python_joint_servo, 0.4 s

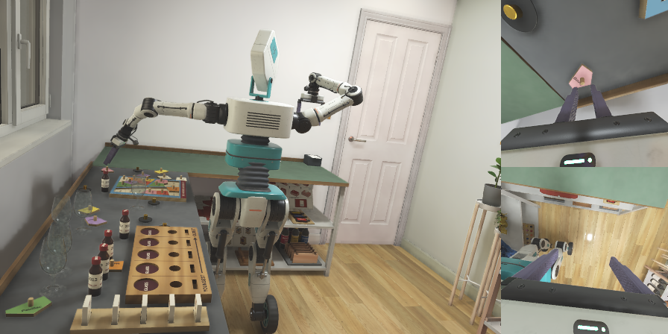R joints 17 124 12 115 -47 101 -152, 282 -373 423, 0 0 -100, 0 -100 0, 128. L joints 87 74 -120 58 -101 50 72, 426 759 59, 11 44 -89, -97 25 0, 31. Torso joints 375. Base. Camera -1830 495 614, 94 -25 -22, -22 -97 13
right.servo_j([0.304, 2.161, 0.205, 2.012, -0.815, 1.756, -2.658])
right.gripper.move(0.128)
left.servo_j([1.522, 1.288, -2.099, 1.006, -1.755, 0.870, 1.249])
left.gripper.move(0.031)
torso.move(0.375)
base.move(0.000, 0.000, 0.000)

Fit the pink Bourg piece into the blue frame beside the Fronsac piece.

left.servo_j([1.475, 1.259, -2.100, 0.972, -1.731, 0.833, 1.254])
